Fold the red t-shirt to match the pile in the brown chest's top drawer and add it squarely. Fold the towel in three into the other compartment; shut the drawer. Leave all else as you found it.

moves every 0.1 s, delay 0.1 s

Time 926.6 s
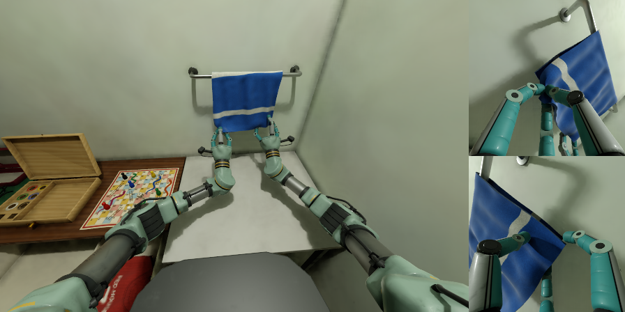C540 R537592414492453588496588547060t500462647i532519647m466519646e577612301 L482592397492456590504410456003t500505647i508493647m490494647e434608298 E495540

Rt500505500i495497500m504498500
R500499497t500505500i496497500m504498500
R500499497t500505500i495497500m504498500
Rt500505500i495497500m504497500
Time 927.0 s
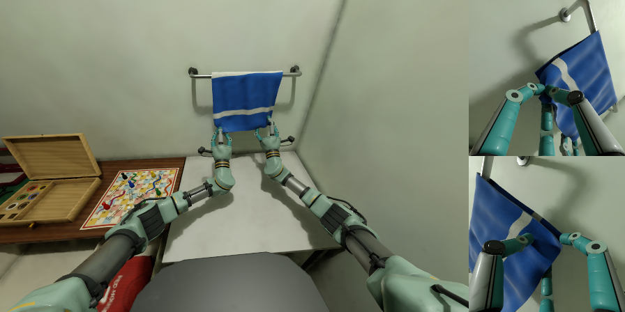C540 R537592413492453588496588546047t500469647i527515647m471517646e577612300 L482592397492456590504410456003t500505647i508493647m490494647e434608298 E495540

R499498496t500505500i495497500m504497500
R499498496501500499500t500505500i495497500m504498500
Rt500505500i495497500m504498500
Rt500505500i495497500m504498500
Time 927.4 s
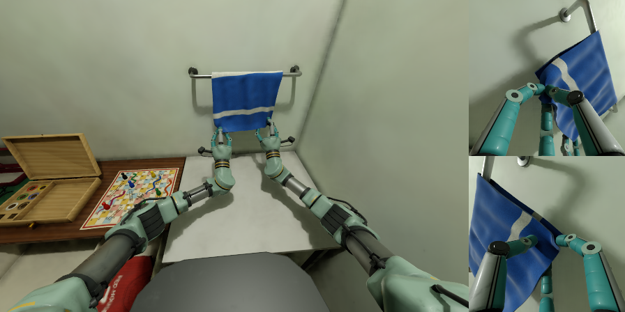C540 R537592413492453588496588547035t500475647i521512647m476514646e577613300 L482592397492456590504410456003t500505647i508493647m490494647e434608298 E495540

R499498497t500505500i495497500m504498500
Rt500505500i495497500m504498500
R500498497t500505500i495497500m504498500
R500498497t500505500i495497500m504497500
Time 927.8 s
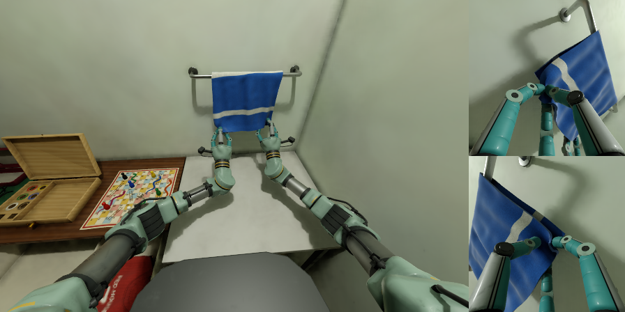C540 R537592412492453588496588547023t500482647i515509647m480512646e577613300 L482592397492456590504410456003t500505647i508493647m490494647e434608298 E495540

R500498496t500505500i495497500m504497500
Rt500505500i495497499m504497500
Rt500505500i495497499m504498500
Rt500505500i495497500m505498500
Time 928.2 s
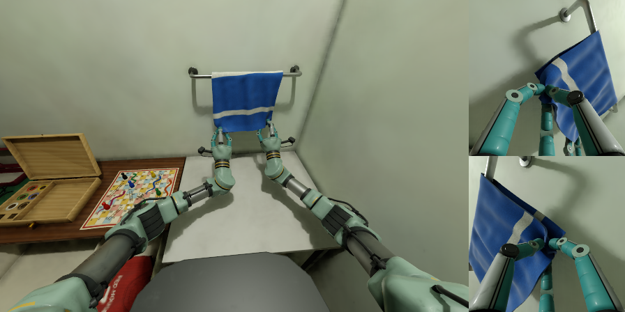C540 R537592412492453588496588547011t500488647i510505647m484509647e578613300 L482592397492456590504410456003t500505647i508493647m490494647e434608298 E495540

R499499498t500505500i495498500m505497500
Rt500505500i494497500m505497500
Rt500506500i493497499m506496499
R499498498t500507499i492496498m507496498
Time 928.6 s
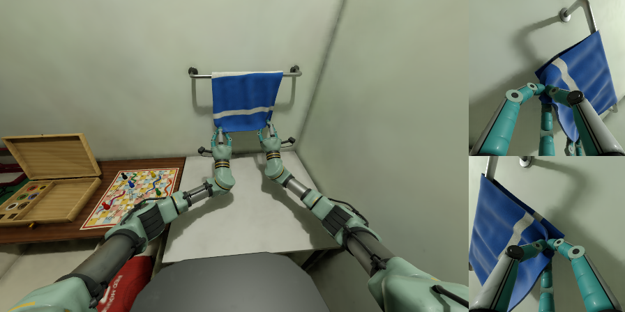C540 R537592412492453588496588547005t500492648i507504649m486508648e578613299 L482592397492456590504410456003t500505647i508493647m490494647e434608298 E495540

Rt500505498i494497497m505497497
Rt500517491i478488485m522487487
Rt500528480i464480467m535479471
Rt500535471i457476452m543474457
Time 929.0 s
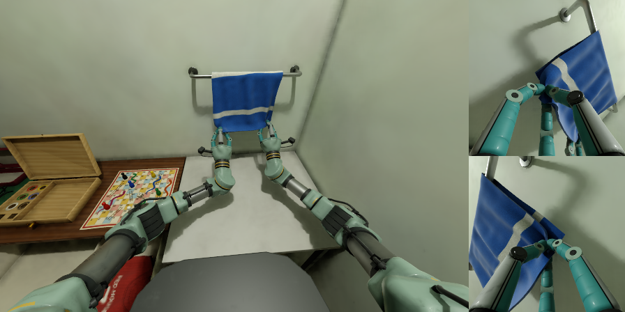C540 R537592412492453588496588547002t500495648i506503649m488508648e578613299 L482592397492456590504410456003t500505647i508493647m490494647e434608298 E495540

hold
Rt500534472m541475458
Ri457476453
hold
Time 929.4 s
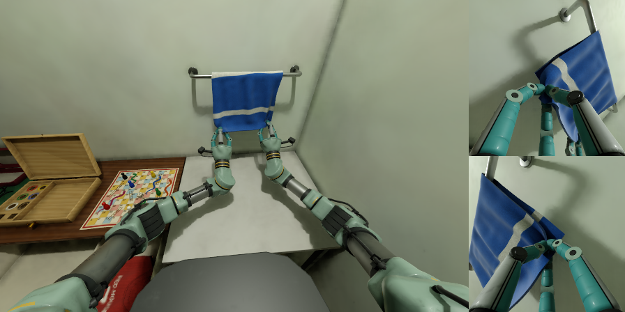C540 R537592412492453588496588547000t500496647i506503649m489508648e578613299 L482592397492456590504410456003t500505647i508493647m490494647e434608298 E495540

hold
hold
hold
R498498498
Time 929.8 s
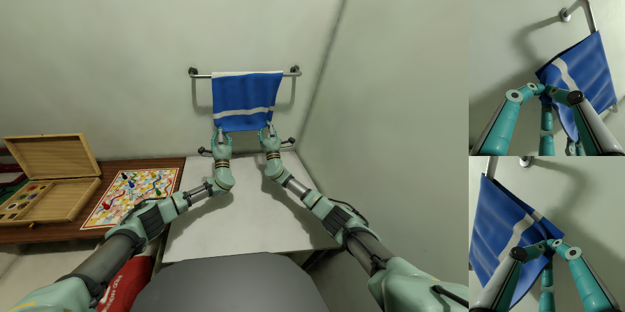C540 R537592412492453588496588547000t500496647i506503649m489508648e578613299 L482592397492456590504410456003t500505647i508493647m490494647e434608298 E495540

hold
hold
hold
hold
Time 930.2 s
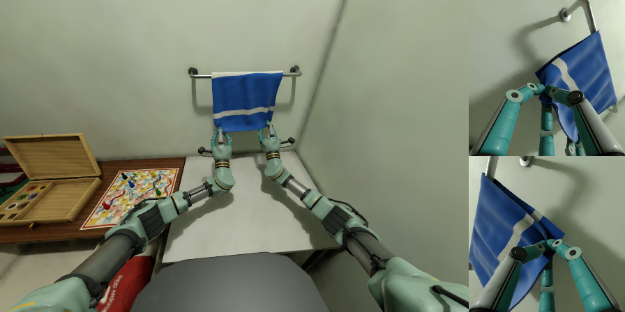C540 R537592412492453588496588547000t500496647i506503649m489508648e578613299 L482592397492456590504410456003t500505647i508493647m490494647e434608298 E495540

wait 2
B497500500
B490502500
B480504500
B470506500
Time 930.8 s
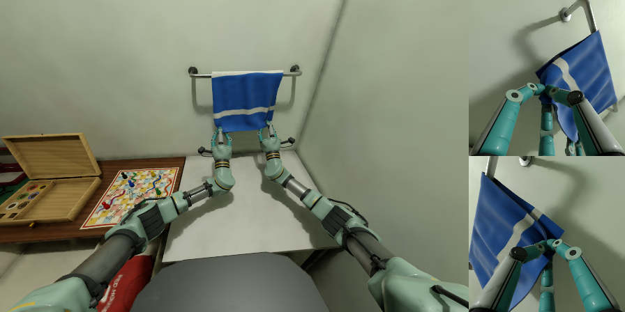C541 R536593411492453588496588547000t500496647i506503649m489508648e578613296 L482593397492456590504410457003t500505647i508493647m490494647e434608295 E495540

B460507500
B452508500
B445510500
B439511500
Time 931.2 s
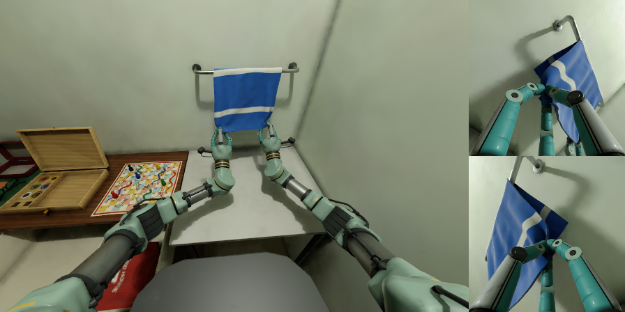C540 R537592411492453588496588547000t500496647i506503649m489508648e578613295 L482592397492456589504410456003t500505647i508493647m490494647e434608295 E495540

B434512500
B431512500
B430513500
B430513500
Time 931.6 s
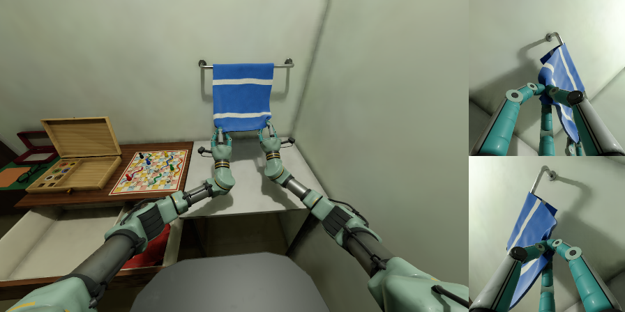C540 R537592411492453588496588547000t500496647i506503649m489508648e578613295 L482592397492456589504410456003t500505647i508493647m490494647e434608294 E495540

B432512500
B435511500
B440511500
B446510500
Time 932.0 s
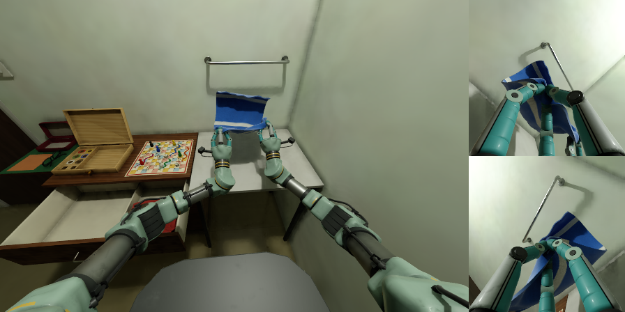C540 R537592412492453588496588547000t500496647i506503649m489508648e577613297 L482592398492456589504410456003t500505647i508493647m490494647e434608296 E495540

Rm541475459 Lm538523461 B454508500
B462506501
B471505501
B481503500
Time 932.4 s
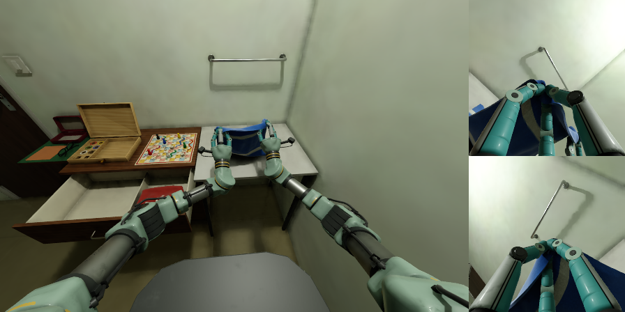C540 R537592412492453588496588547000t500496647i506503649m489508648e577613300 L482592398492456589504410456003t500505647i508493647m490494647e435608298 E495540

hold
hold
hold
hold
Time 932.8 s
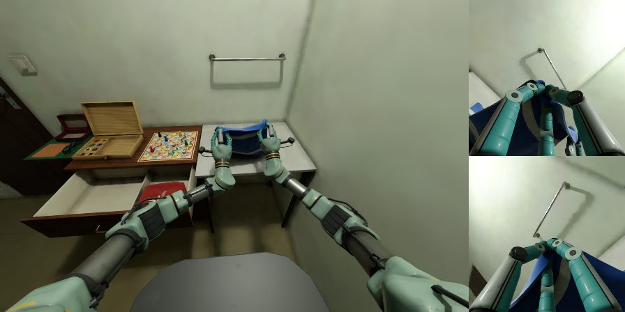C540 R537592412492453588496588547000t500496647i506503649m489508648e577613300 L482593398492456590504410456003t500505647i508493647m490494647e435608299 E495540

hold
hold
hold
hold
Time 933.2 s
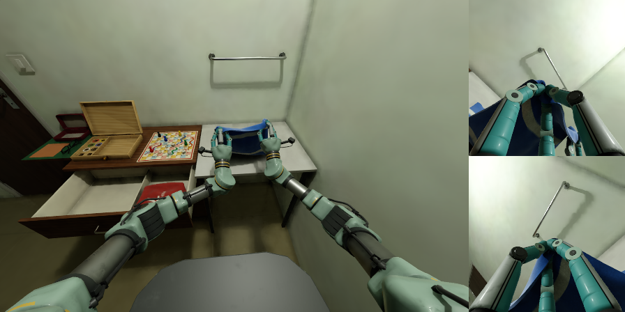C540 R537592411492453588496588547000t500496647i506503649m489508648e578613299 L483592397492456589504410456003t500505647i508493647m490494647e434608299 E495540

hold
hold
hold
R499497498
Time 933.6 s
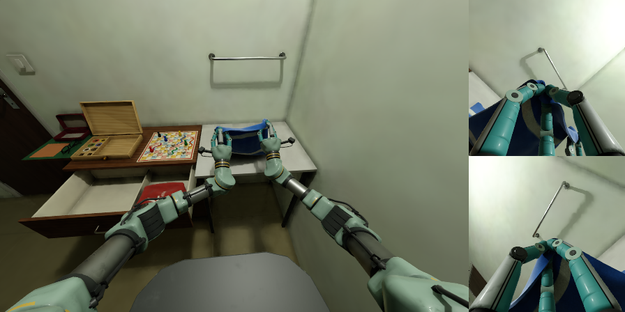C540 R537592411492453588496588547000t500496647i506503649m489508648e578613299 L483592397492456590504410456003t500505647i508493647m490494647e434608298 E495540

hold
hold
hold
hold
hold
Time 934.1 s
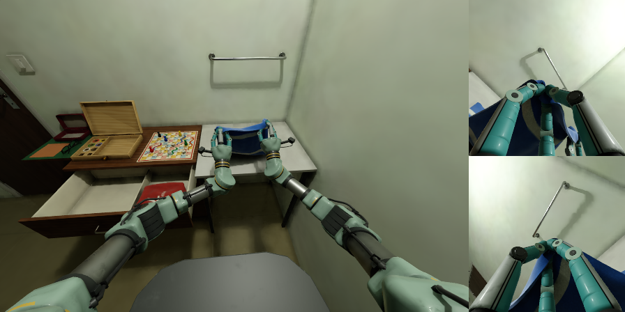C540 R537592412492453588496588547000t500496647i506503649m489508648e578613299 L482592397492456590504410456003t500505647i508493647m490494647e434608298 E495540

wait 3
R499497498 L499497498
R499492498e497493502 L499492498e502493501
R499485498e497486502 L499485499e502486501
R500477498e498477502 L499477499e503478501
R500469498e498472502 L499469499e502472501
R499464498e499469502 L499464498e501468502
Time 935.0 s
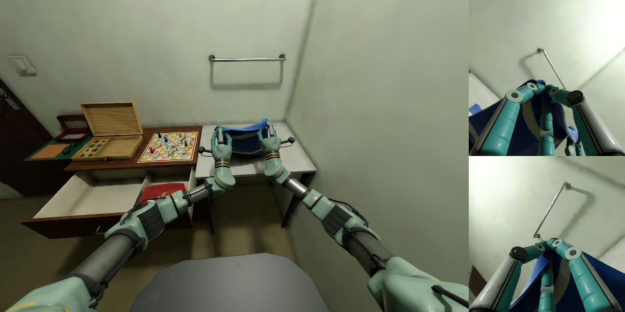C540 R537592411492453588496588547000t500496647i506503649m489508648e578612299 L482592397492456590504410456003t500505647i508493647m490494647e434607298 E495540

R499462498e498468503 L499463498e501467502
R499464498e498468502 L499465498e501468502
R499466499e498468502 L499467498e502469501
R499468499e497469502 L499468499e502469501
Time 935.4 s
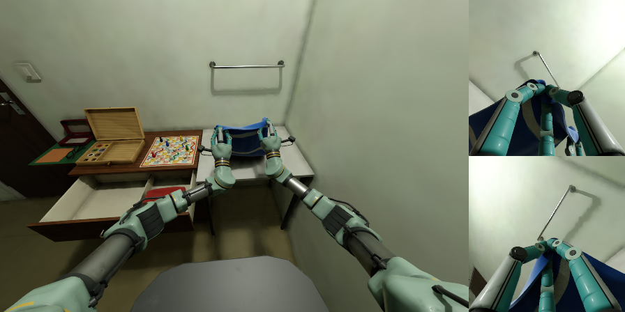C540 R537590411492453588496588547000t500496647i506503649m489508648e578612299 L483590397492456590504410456003t500505647i508493647m490494647e434606299 E495540

R499470499e497469502 L499470499e503470501
R499470498e497470502 L499470499e503470501
R499470498e497470502 L499470498e503470501
R499470498e497470502 L499470498e503470501
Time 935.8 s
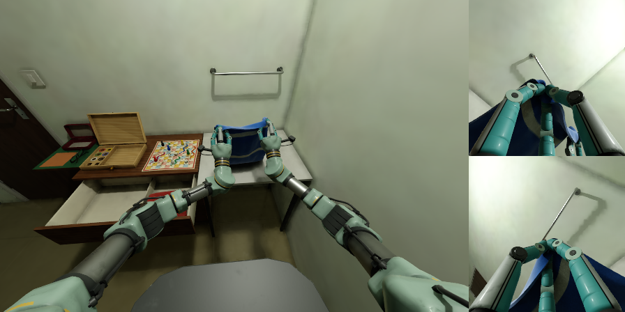C540 R536590411492453588496588547000t500496647i506503649m489508648e578612299 L482590397492456590504410456003t500505647i508493647m490494647e434606299 E495540

R500469498e497469502 L499470498e503470501
R500469498e497469502 L499469498e503469501
R499468498e497468502 L499469498e503469501
R499470498e497469502 L499470498e503469501
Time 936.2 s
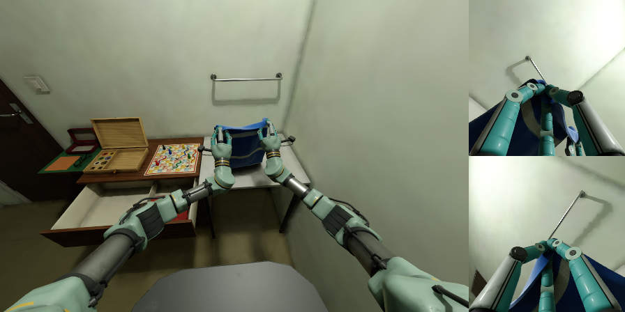C540 R537590411492453588496588547000t500496647i506503649m489508648e578612299 L482590397492456590504410456003t500505647i508493647m490494647e434606298 E495540

R499474498e496470502 L499475498e504471500
R499481498e495476502 L499482498e505478500
hold
hold
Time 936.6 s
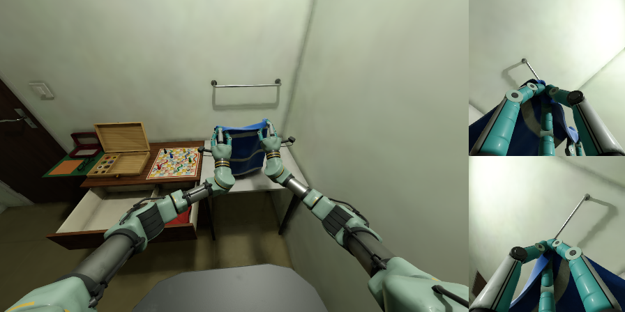C540 R537592411492453588496588547000t500496647i506503649m489508648e578613299 L482592397492456589504410456003t500505647i508493647m490494647e434607298 E495540

hold
hold
hold
hold
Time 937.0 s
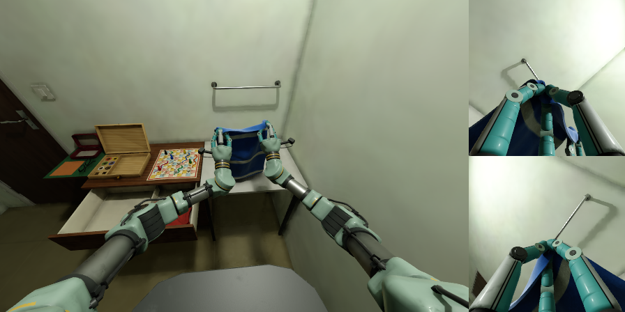C540 R536592411492453588496588547000t500496647i506503649m489508648e578613299 L483593397492456590504410456003t500505647i508493647m490494647e434608298 E495540

hold
hold
hold
hold
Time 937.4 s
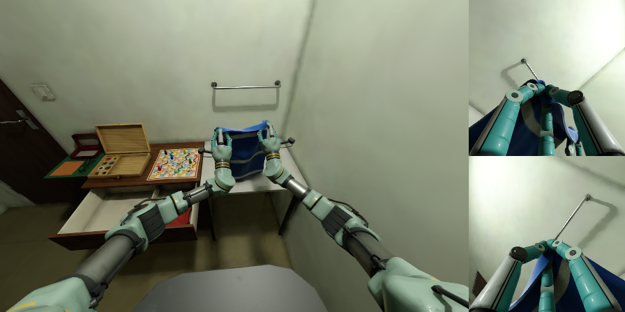C540 R537592411492453588496588547000t500496647i506503649m489508648e578613299 L483592397492456590504410456003t500505647i508493647m490494647e434608298 E495540

hold
hold
hold
hold
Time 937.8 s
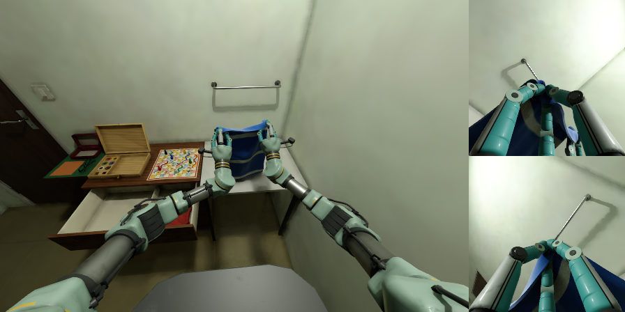C540 R537592411492453588496588547000t500496647i506503649m489508648e578613299 L482592397492456590504410456003t500505647i508493647m490494647e434608298 E495540

hold
hold
R499497498
R497494494497500500500 L495494497497500500500
R494490489494500500500 L491490495494500499500
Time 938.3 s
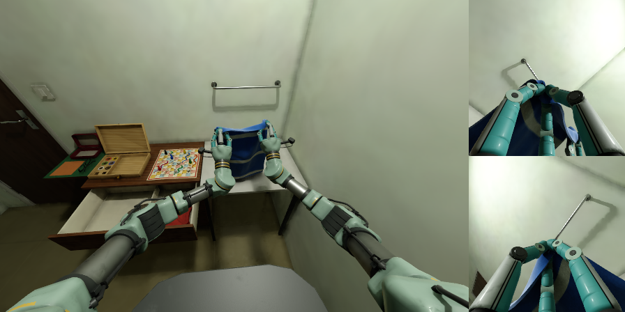C540 R536592411492453588496588547000t500496647i506503649m489508648e578613299 L482592397492456590504410456003t500505647i508493647m490494647e434608298 E495540

R491487484491500499500 L487487493492500499500
R489485482490500499500 L486485492491500499500
R488485481489500499500 L486485491491500499500
R488485481489500499500 L487485492491500499500
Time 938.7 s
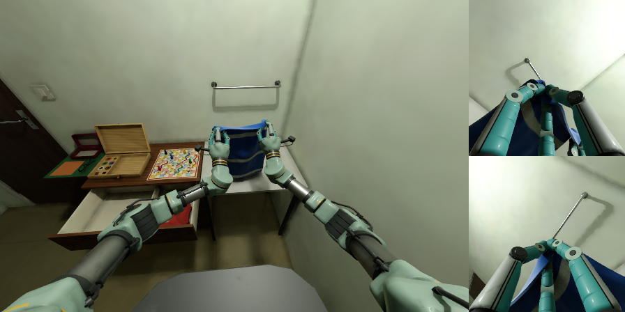C540 R534589408492461592497592539000t500496647i506503649m489508648e581615296 L479590396492464593503407464003t500505647i508493647m490494647e427607297 E495540

R488485482489500499500 L486486492490500499500
R488486482489499499500 L487486492490500499500
R488486482489499499500 L486485492490500499500
R488485482489499499500 L486485492491500499500
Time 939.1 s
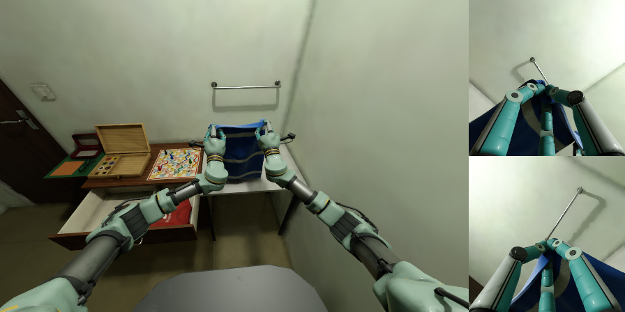C540 R531586403492472596497596528000t500496647i506503649m489508648e584614296 L475586394491474596502403474002t500504647i508493647m490494647e422606297 E495540

R489485482489500499500 L486485492491500499500
R489486482489500499500 L486486492490500499500
R489488482489500499500 L486487490490499499500
R488490483489500499500 L487489487490500500500
